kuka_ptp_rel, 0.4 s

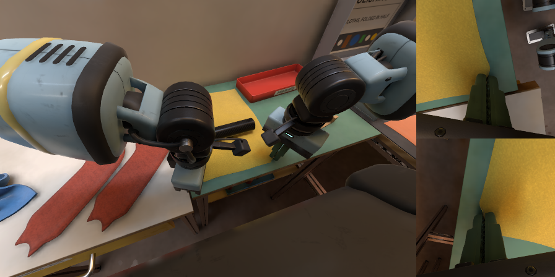R joints -23 117 56 140 96 -76 135, 360 -258 833, 1 1 -100, 89 45 1, 2. L joints 141 6 -102 114 -79 74 -13, 360 -39 833, 1 0 -100, -89 46 -1, 2. Torso joints 293. Base. Head -18 54. Camera 218 -22 1185, 57 -18 -80, -31 -95 0

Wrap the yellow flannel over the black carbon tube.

R: PTP_REL {A1 1.92, A2 0.16, A3 0.39, A4 1.79, A5 6.59, A6 -2.25, A7 0.45}
R: GRIP(1.7)
L: PTP_REL {A1 -0.96, A2 -0.31, A3 2.85, A4 0.14, A5 5.97, A6 1.52, A7 0.17}
L: GRIP(0.0)
